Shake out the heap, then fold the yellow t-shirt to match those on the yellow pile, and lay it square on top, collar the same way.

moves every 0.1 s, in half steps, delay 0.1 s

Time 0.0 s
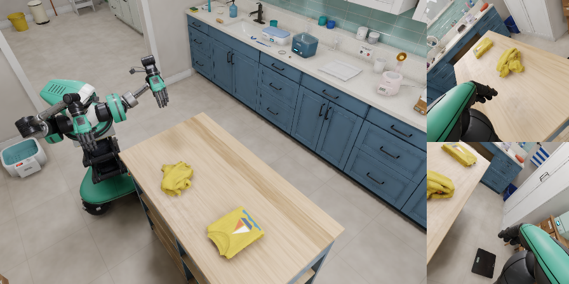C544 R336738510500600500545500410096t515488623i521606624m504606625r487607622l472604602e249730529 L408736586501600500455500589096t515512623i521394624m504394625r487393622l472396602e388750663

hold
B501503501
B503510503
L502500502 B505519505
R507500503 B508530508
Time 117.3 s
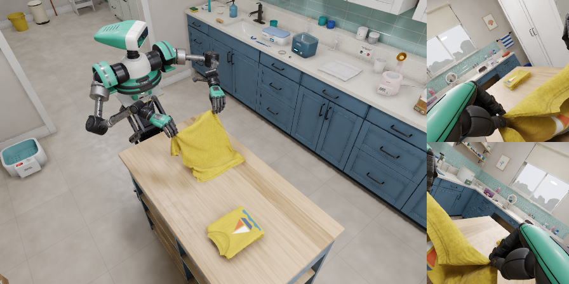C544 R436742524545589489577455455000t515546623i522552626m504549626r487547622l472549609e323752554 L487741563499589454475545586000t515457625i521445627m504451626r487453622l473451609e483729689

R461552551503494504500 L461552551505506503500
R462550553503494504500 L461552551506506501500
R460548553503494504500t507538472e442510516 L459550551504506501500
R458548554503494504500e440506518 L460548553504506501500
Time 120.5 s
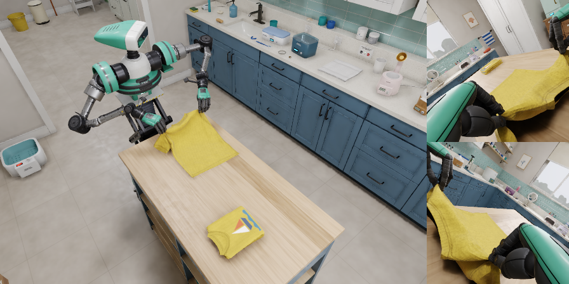C544 R414768562540592498585462464000t514550622i522550626m503550627r487547622l472549609e292759566 L465768601492592461486537592000t515457625i521445627m504451627r487453622l473451609e473720725

R511490514501498504500 L509494513504502501500
R508492511503498504500t508538473i495472484 L506494511504504499500
R504494507503498504500 L502498508504504499500
R499498504501498504500 L499502504504502499500
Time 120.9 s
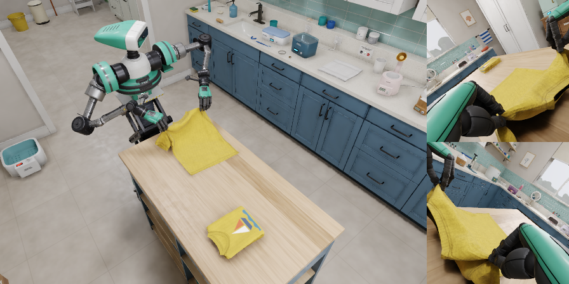C544 R416767565537593499587465464000t514550622i522549625m503550627r487547622l472549609e297761564 L467766604491593464487535593000t515457625i521445627m504451627r487453622l473451609e471718727

R495500503501496504500 L494510501506502499500
R492500500501496504500 L490516500506504499500
R489500498499496504500 L485524499504504499500
R487500498499496504500 L483530497504504499500
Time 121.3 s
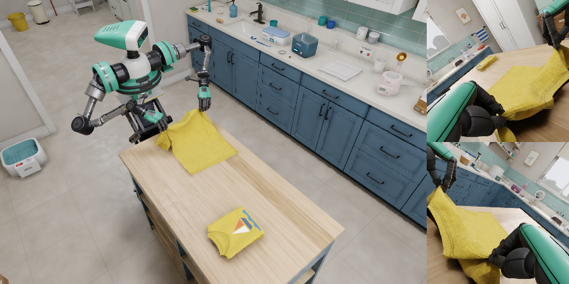C544 R415767565534594501588468466000t514551622i522549625m503550627r487547622l472549609e297760564 L466769604491594467489532594000t515457625i521445627m504451627r487453622l473451609e472718726

R487500497499496506500 L481534496504504499500
R487502497 L481536496504504499500
R487504497501498504500 L481536496504502499500
R485504499501496504500 L483534495504502497500
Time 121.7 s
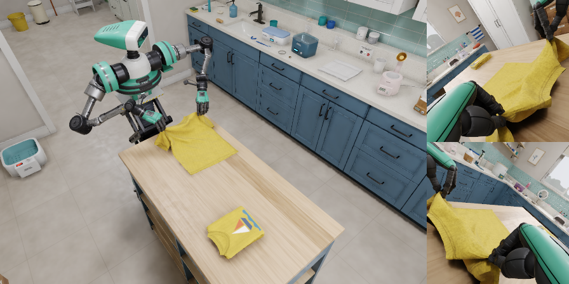C544 R412767565531595501590471468000t514551622i522549625m503550627r487547622l472549609e296758563 L462776603491595470492529595000t515457625i521445627m504451627r487453622l473451609e473721724

R485504499499496504500 L483530497504504497500
R488506500499496504500 L485526497504504497500
R490510500501498504500 L485524499504502499500
R490514500501498504500 L485524499504502499500
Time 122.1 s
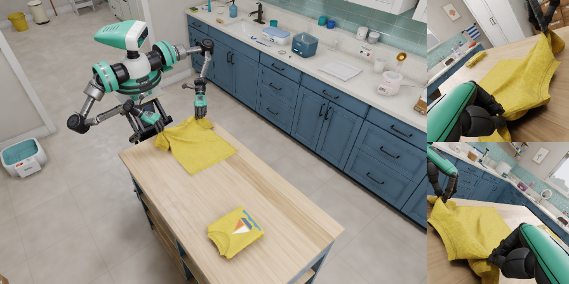C544 R410768564528596501592473471000t514551622i522549625m503550627r487547622l472549609e293756563 L458782603492596473495527596000t515457625i521445627m504451627r487453622l473451609e475725721

R488518500501498504500 L485524499504502499500
R488522502499498504500 L485522499504502499500
R490524502499498504500 L488518500504502499500
R491526504501498504500 L488514500504502499500
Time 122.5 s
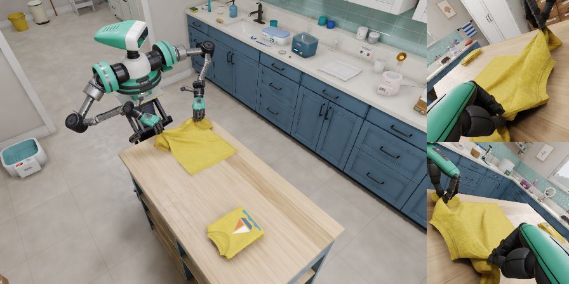C544 R407773564526597502593476472000t514551622i522549625m503550627r487547622l472549609e290755564 L456787603492597476496524597000t515457625i521445627m504451627r487453622l473451609e475728719

R493526504501498504500 L490512502504502497500
R493526506 L493510506
R493526506498498502500 L497506505502502500500
R493526506 L497504505502502500500
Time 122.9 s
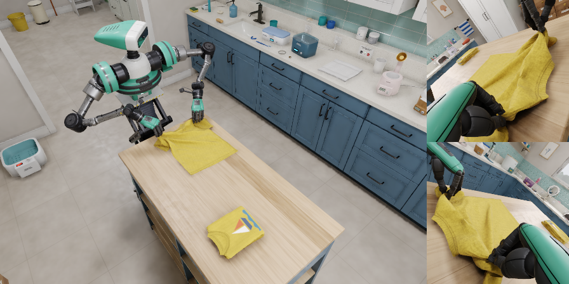C544 R406778565523597502594478473000t514551622i522549625m503550627r487547622l472549609e289755565 L454790603493597478497522597000t515457625i521445627m504451626r487453622l473451609e476729718

R493528504498498502500 L497504505502504500500
R495528503 L497504507
R495528503500498500500 L499502506
R495526505500498500500 L499502504502502498500
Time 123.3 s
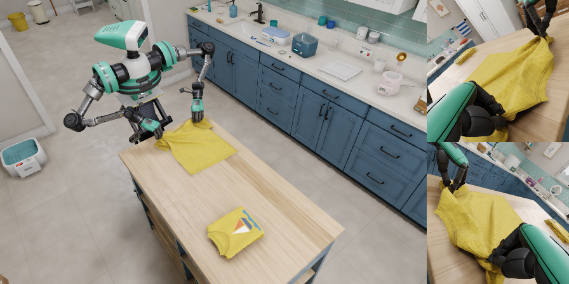C544 R404784566522597501594479474000t514551622i522549625m503550627r487547622l472549609e287755567 L453790604492597479499521598000t515457625i521445627m504451626r487453622l473451609e476729718

R497522505 L499502504
R498520502500498502500 L501500504
R498518502 L501500504
R498514502 L500500502
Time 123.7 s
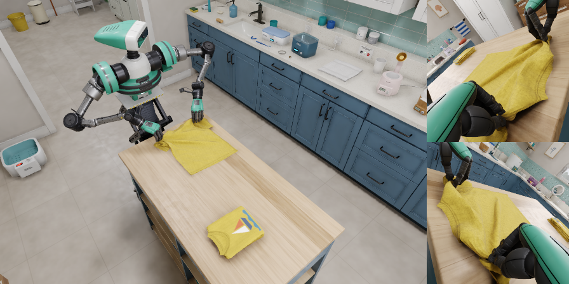C544 R404789567522598502595480476000t514551622i522549625m503550627r487547622l472549609e286756568 L454791605493598480500520598000t515457625i521445627m504451626r487453622l473451609e475728719

R498512502 L500500502500502500500
R498508502498500500500
R498504502
hold
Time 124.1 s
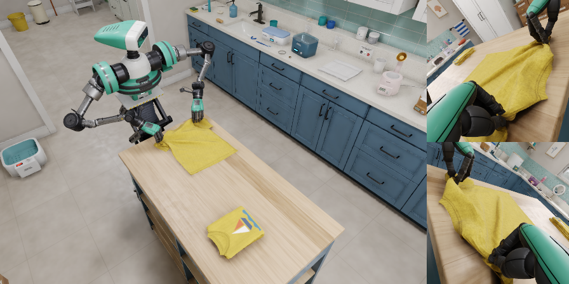C544 R403791567521598501595480476000t514551622i522549625m503550627r487547622l472549609e285757569 L454791606493598480501520598000t515457625i521445627m504451626r487453622l473451609e475728719

hold
L500500502
R502500502 L501500504
R505500503 L504500507
R505502505 L506500511
R505502505 L509502513
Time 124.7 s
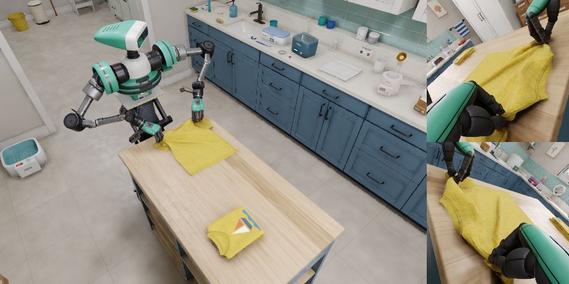C544 R404791567521598501595480476000t514551622i522549625m503550627r487547622l472549609e286757569 L454791606493598480501521598000t515457625i521445627m504451626r487453622l473451609e475728720

R507502507 L509502513
R507500507 L509502513
R507500507 L509502513
R505502505 L506502509
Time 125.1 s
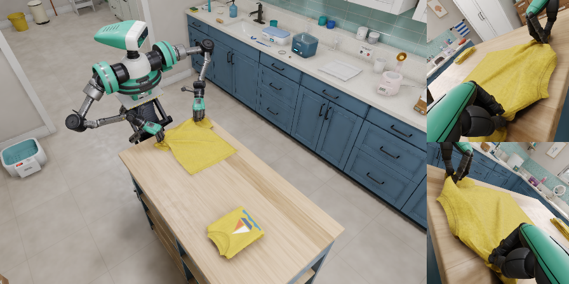C544 R405791569521598501595480476000t514551622i522549625m503550627r487547622l472549609e287759569 L456791609493598480501520598000t515457625i521445627m504451626r487453622l473451609e474725722

L503500505
hold
hold
hold
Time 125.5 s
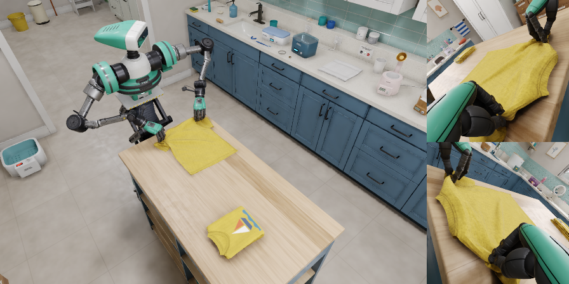C544 R406792569521598501595480476000t514551622i522549625m503550627r487547622l472549609e288760569 L457792610493598480501520598000t515457625i521445627m504451626r487453622l473451609e474724723

Rt507534477i495477487m502486491r500501500l500502500 Lt506456473i497527486m502513492r500498500l499498501
Rt503513492i498492495m501499496r500509501l499509501 Lt503478488i499511494m501501496r500491500l498492501
Rt501485502i500509500m501514500r500514501l499516501 Lt500506498i499494498m501488498r499484500l499483501
Rt501474503i499514500m501517500r500514500l500516500 Lt500518500i499487500m501488499r500483500l501482500
Rt500470504i498514500m501515499r501509499 Lt500521501i499489499m501484500r501488500l501488499
Rt500483502r500508499l501506499 Lt500514501m500490501l501495499
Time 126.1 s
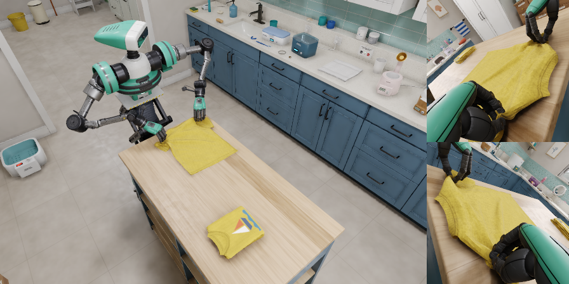C544 R406792569521598501595480476004t515540623i523557625m504562626r487560622l471563610e288760569 L457792610493598480501520598007t515462623i521439626m504441624r487438622l471436610e474724723

Rt500496500m500501499r500505500 Lt500504500i500499499m500495500
Rl501502500
Rt500502500 Lt500499500m500501500
hold
hold
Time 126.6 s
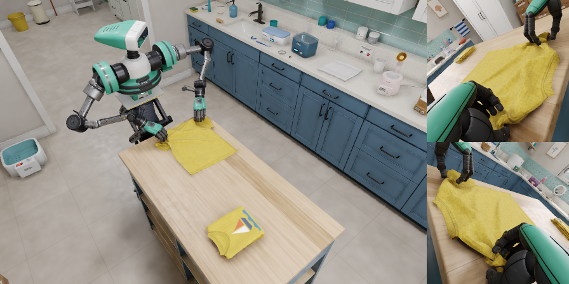C544 R406792569521598501595480476027t515526624i521568626m504568625r487568622l473570609e288760569 L457792610493598480501520598027t515474624i521432625m504432625r488432622l472431609e474724723

R498492502t500494500i500506500m500506500r500507500l500506500 L498494502t500506500i500494500m500493500r500493500l500493500
R496484503t500491500i500509500m500509500r500510500l500510500 L499486504t500509500i500491500m500490500r500490500l500490500
R495474503 L499474506m500492500
R492464502 L498464509
R491456498500502502500 L500454508502496500500
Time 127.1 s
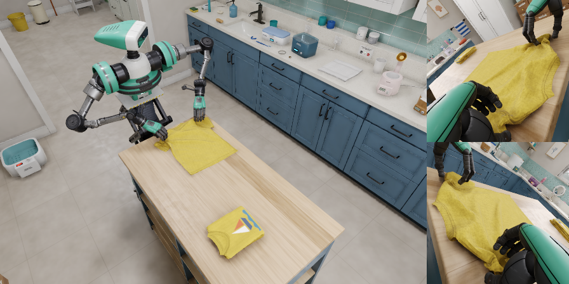C544 R405789570521598501595480476042t515518624i521575626m504576625r487576622l473579609e287759568 L457789611493598480501520598043t515482624i521424625m504424625r488423622l472422609e473723724

R489448494499506504500 L503448505504492499500
R486446491499510506500 L505446503505490497500
R481444486500512508500 L505444503507488496500
R475442479500514508500 L507442503507486496500
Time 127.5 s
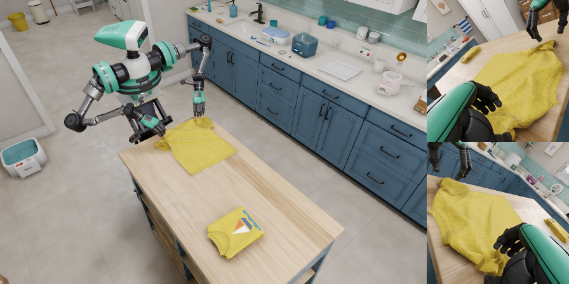C544 R403779569519598500594482472044t515517624i521576626m504577625r487577622l473580609e288755566 L457779612495598481496518598045t515483624i521423625m504423625r488422622l472421609e472719727

R470438473498514509500 L508440500507486496500
R465436466498514509500 L510436500507488496500
R460436463500514508500 L510436500508488498500
R457436462500512508500 L512436498508488498500
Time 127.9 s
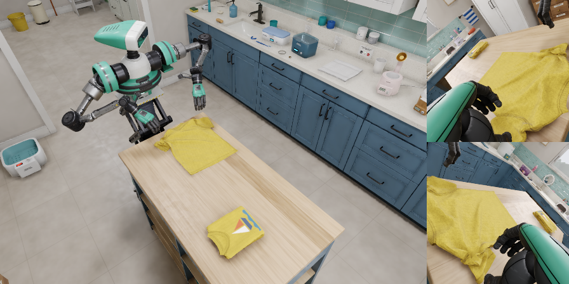C544 R397767563513599497592487463044t515517624i521576626m504577625r487577622l473580609e287749562 L459767613499599486487513598045t515483624i521423625m504423625r488422622l472421609e472717727

R459440461499512506500 L511440496507488496500
R466452466499510506500 L509452496505492497500
R476466474499506504500 L508466498504494499500
R487482488 L504482499
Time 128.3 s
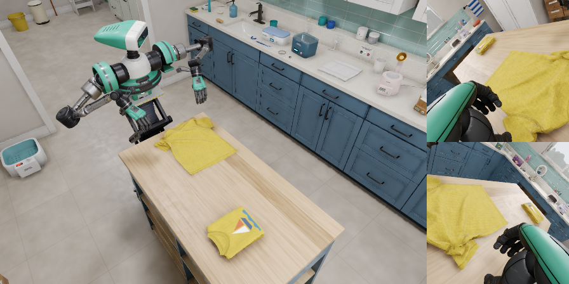C544 R388755556509600496589491456044t515517624i521576626m504577625r487577622l473580609e284741561 L462755612502600491479509597045t515483624i521423625m504423625r488422622l472421609e474719723

hold
R500500500
hold
R500500500
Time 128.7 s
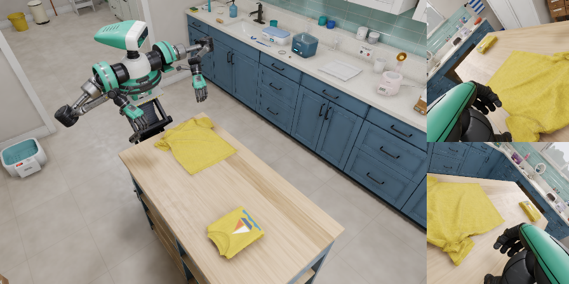C544 R387753554508600496589491455044t515517624i521576626m504577625r487577622l473580609e283740561 L462752612502600492478508597045t515483624i521423625m504423625r488422622l472421609e475719722

hold
B500502500
B500507500
B499514499
B498522499
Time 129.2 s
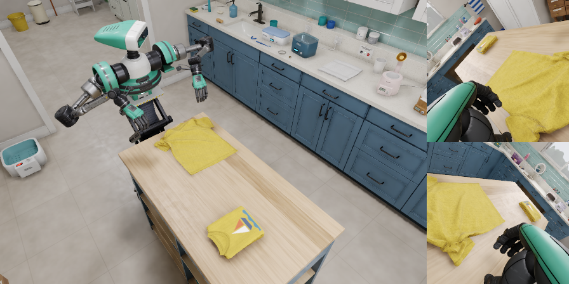C544 R387753554508600496589491455044t515517624i521576626m504577625r487577622l473580609e284740562 L462752612502600492478508597045t515483624i521423625m504423625r488422622l472421609e475719723

B498530498
B497538498
B497544497
B497548497
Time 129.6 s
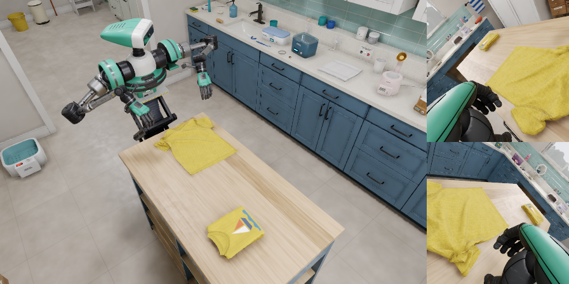C544 R395753562508600496589491454044t515517624i521576626m504577625r487577622l473580609e292740570 L471753619502600492479508597045t515483624i521423625m504423625r488422622l472421609e484719730

B497552497
B496556497
B496559497
B496560497
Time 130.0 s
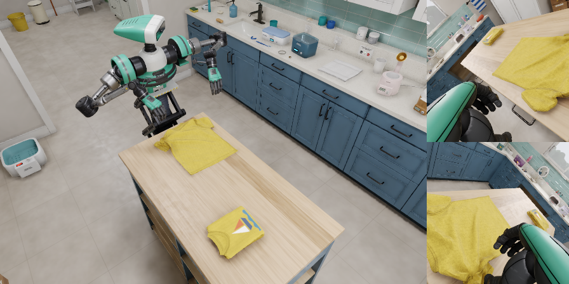C544 R411753575508600496588491454044t515517624i521576626m504577625r487577622l473580609e307740584 L487753632502600492479508598045t515483624i521423625m504423625r488422622l472421609e501719742

B496560497
B496559497
B496557497
B496554497
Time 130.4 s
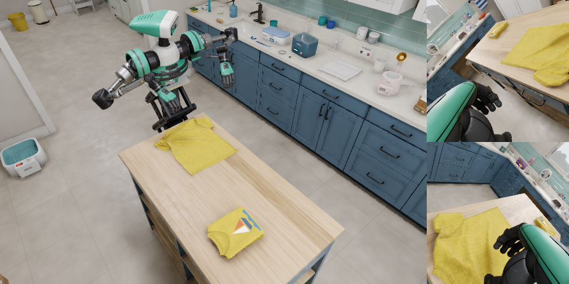C544 R429753592507600496588491453044t515517624i521576626m504577625r487577622l473580609e325740601 L505753648501600492480508598045t515483624i521423625m504423625r488422622l472421609e520719757

B496550497
B497545497
B497539498
B498532498
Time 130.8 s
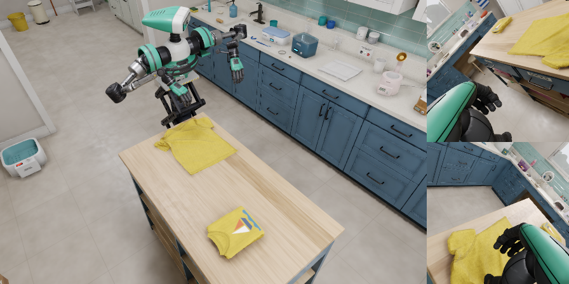C544 R444753605507600495587491452044t515517624i521576626m504577625r487577622l473580609e340740615 L521753661501600492481508598045t515483624i521423625m504423625r488422622l472421609e537719770

B498525499
B499518499
B499510500
B500505497
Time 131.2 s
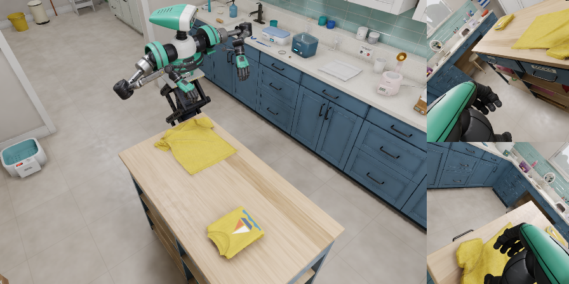C544 R452753612507600495587491452044t515517624i521576626m504577625r487577622l473580609e348740622 L529753667501600492481508598045t515483624i521423625m504423625r488422622l472421609e545719777

B501507490
B502516478
B504526465
B505535454
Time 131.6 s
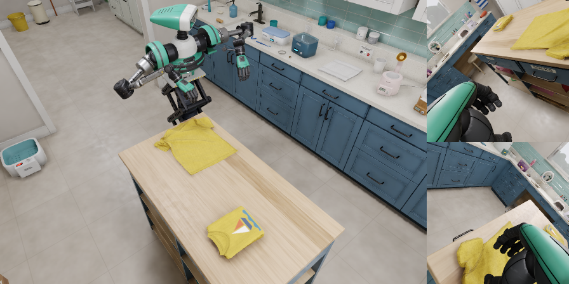C544 R451753612508600496586491449044t515517624i521576626m504577625r487577622l473580609e349740627 L530752666502600492484508598045t515483624i521423625m504423625r488422622l472421609e550719775

B506542445
B507548436
B509553428
B510557423
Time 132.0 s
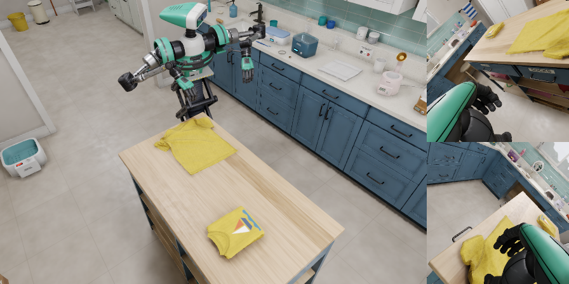C544 R450753618507600494577491437044t515517624i521576626m504577625r487577622l473580609e350740647 L536753659500600492499508600045t515483624i521423625m504423625r488422622l472421609e572719763

B511560419
B511561417
B511562417
B510560419
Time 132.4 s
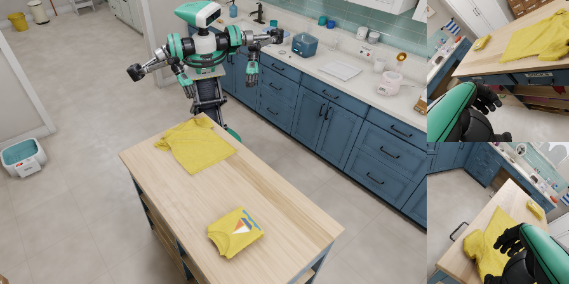C544 R449753626505600493561491421044t515517624i521576626m504577625r487577622l473580609e358740677 L542753646498600492522508597045t515483624i521423625m504423625r488422622l472421609e601719740

B510557423
B509553428
B508548435
B506542444
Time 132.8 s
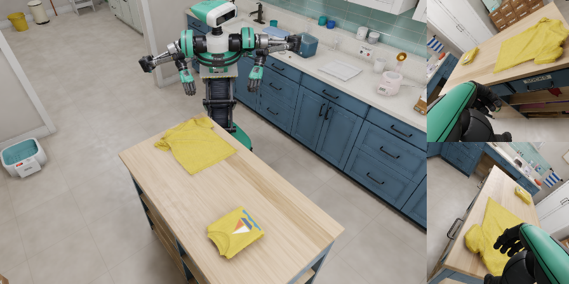C544 R451753633503600492542491410044t515517624i521576626m504577625r487577622l473580609e373740703 L546753632496600493543508590045t515483624i521423625m504423625r488422622l472421609e623719711

B505534454
B503526465
B502517477
B501508489
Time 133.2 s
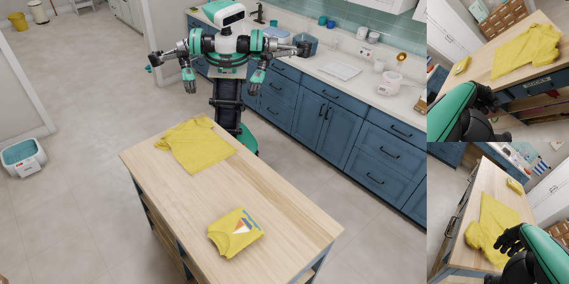C544 R452753637502600492529491405044t515517624i521576626m504577625r487577622l473580609e384740717 L546753623495600493555508583045t515483624i521423625m504423625r488422622l472421609e633719691

B502505494
B504510490
B508519481
B513528472
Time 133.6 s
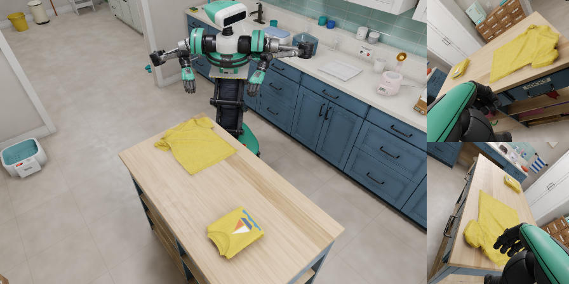C544 R451753638502600491526491404044t515517624i521576626m504577625r487577622l473580609e388740720 L545752621496600493557508581045t515483624i521423625m504423625r488422622l472421609e635719685

B517536464
B520544456
B523549449
B527554443
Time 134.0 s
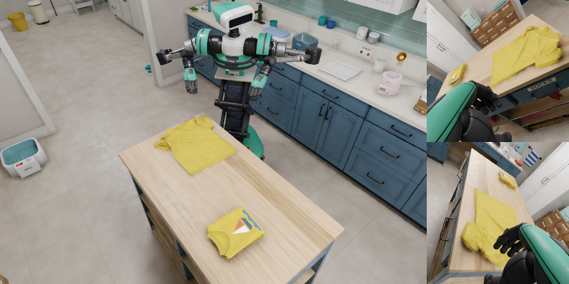C544 R456753635501600491517491402044t515517624i521576626m504577625r487577622l473580609e399740723 L547753610495600494565508575045t515483624i521423625m504423625r488422622l472421609e643719665

B530559438
B531563435
B532565432
B533565431
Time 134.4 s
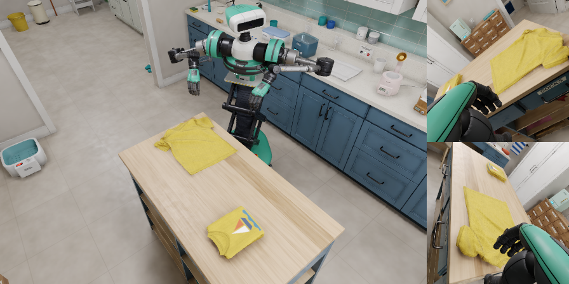C544 R461753630500600491499491400044t515517624i521576626m504577625r487577622l473580609e421740726 L547752589494600495577508563045t515483624i521423625m504423625r488422622l472421609e651719627

B534565431
B533564433
B531562435
B529559439
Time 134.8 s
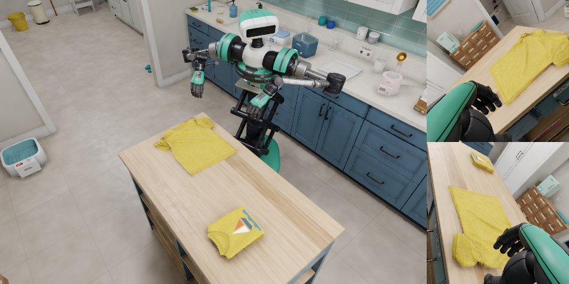C544 R466753623498600491480491402044t515517624i521576626m504577625r487577622l473580609e445740726 L542753566493600496588508547045t515483624i521423625m504423625r488422622l472421609e651719583

B526555443
B523549449
B520542456
B517535464
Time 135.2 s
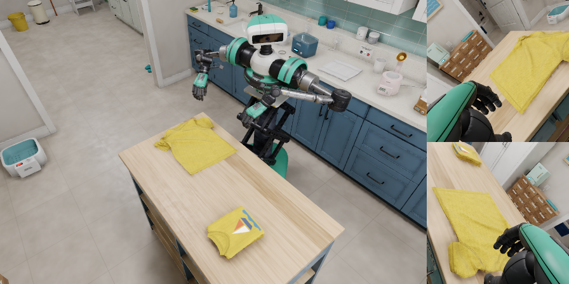C544 R470753616496600492464491407044t515517624i521576626m504577625r487577622l473580609e466740721 L535753548492600498594508532045t515483624i521423625m504423625r488422622l472421609e645719547

B513527472
B508519481
B504510490
hold
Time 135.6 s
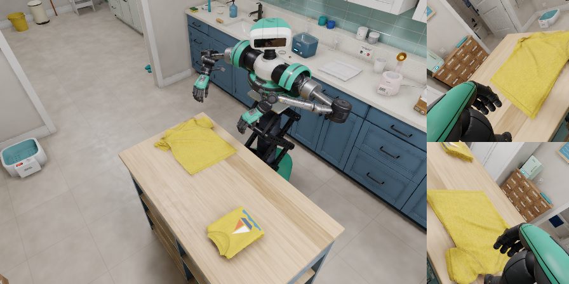C544 R470753613496600493456492410044t515517624i521576626m504577625r487577622l473580609e476740717 L530753538492600499597508524045t515483624i521423625m504423625r488422622l472421609e640719528

hold
hold
hold
hold
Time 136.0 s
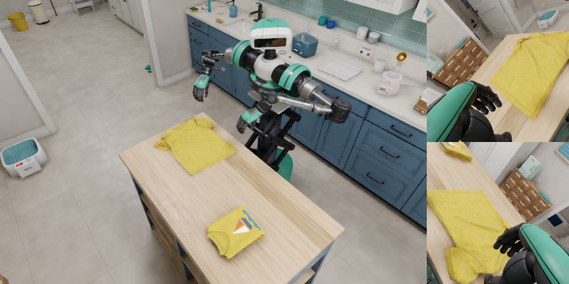C544 R470753614496600492456491411044t515517624i521576626m504577625r487577622l473580609e476740717 L529752539492600498597508523045t515483624i521423625m504423625r488422622l472421609e639719527

R503506495500504500500t500504500i500496500m500497500r500497500l500498500 L494508501500496500500t500496500i500502500m500503500r500504500l500503500
R505512495500508500500t500506500i500494500m500496500r500495500l500496500 L485516507500492500500t500494500i500504500m500505500r500505500l500505500
R506526491502516500500m500496500r500495500l500496500 L472530512500488500500m500505500r500506500l500505500
R507536486502522500500t500501500i500499500m500500501r500496500l500495500 L464542514500482498500t500496500i500504500m500505500r500506500l500505500
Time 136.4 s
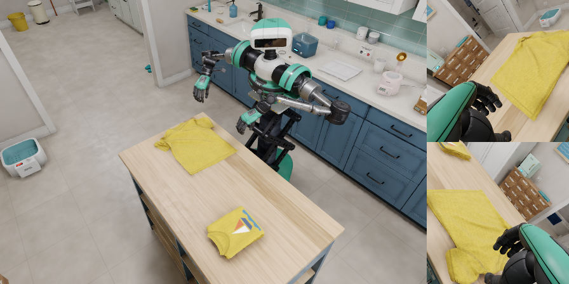C544 R471754612496600493454491412038t515520624i521573626m504574625r487575622l473578609e476741716 L528754539492600498596508526039t515480624i521425625m504426625r488425622l472424609e637721526

R511546483502524498500t501510498i499494499m500498500 L460552514502478498500t500497500i500504500m500504500
R513550483502526498500t500501500i500499500m500498500l500499500 L460556514502476498500
R511554485502528500500t500506499i500496499m500497499l500499500 L464560514500476498500t500496499i500501500
R510556488500528500500t499496501i500502500m500499500 L468560513500478500500t501483496i500507499m500505499
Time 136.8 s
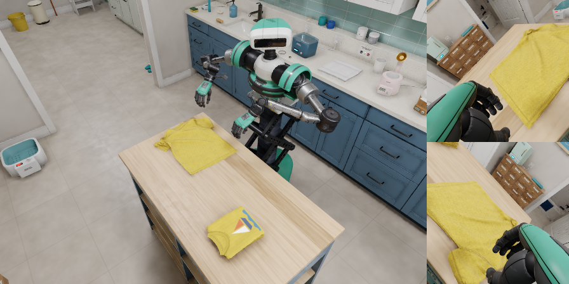C544 R473763609496600495439493421027t516527624i521568625m504572625r487571622l473573609e475747711 L520764542494600498592506539030t515476624i521430625m504431625r488431622l472428609e625730522

R508560488500528500500 L474562512500478500500t500499500i500499500m500501500
R508562490502526500500 L480562510500478498500t500491498i500506499m500503499
R508564490502524500500 L484564510500480498500t499509502i500498501m500498501
R507566493502520500500 L487564507500486500500
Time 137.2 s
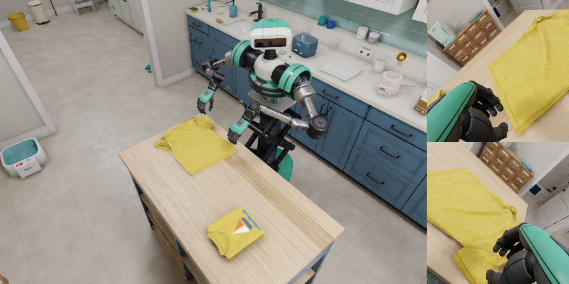C544 R475775607496600496425494434031t515524624i521570625m504571625r487571622l473572609e477755705 L515777544495600497585505553019t516468623i521433625m504434625r488431622l472429609e615740522

R505568495 L491562504
R505566495500504500500 L495558503500498500500m500499500
R504554497 L498546502e499510504
R502538500 L498532502
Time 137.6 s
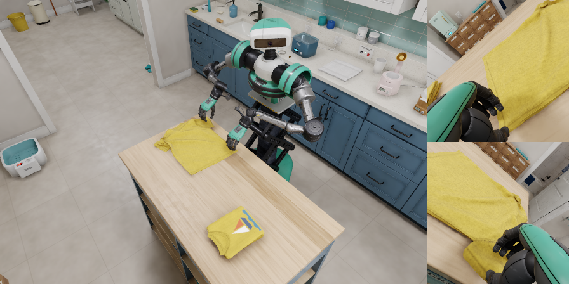C544 R476789606496600497419495441032t515523625i521570625m504571625r487571622l473572609e481761704 L513790545496600497581505558028t515475624i521432625m504432626r488431622l472429609e612746524

R500518500 L500516500
hold
hold
hold
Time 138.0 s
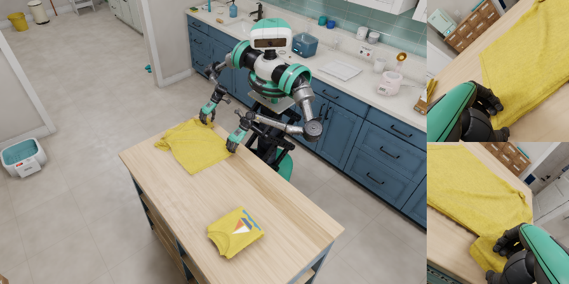C544 R476794605496600497419495442032t515523625i521570625m504571625r487571622l473572609e482762705 L512794545496600497581505558028t515475624i521432625m504432625r488431622l472429609e612747524

R500502500t500506500i500496500m500495500r500495500l500495500 L500502500t500495500i500505500m500505500r500506500l500505500
R500504500 L500504500
Ri500496500m500495500r500495500l500495500 Lt500495500i500506500m500505500r500506500l500505500
R500506500t500506500i500496500m500495500r500495500l500495500 Lt500496500i500506500m500506500r500506500l500506500
Rt500506500i500496500m500495500r500495500l500495500 Lt500496500i500506500r500506500l500506500
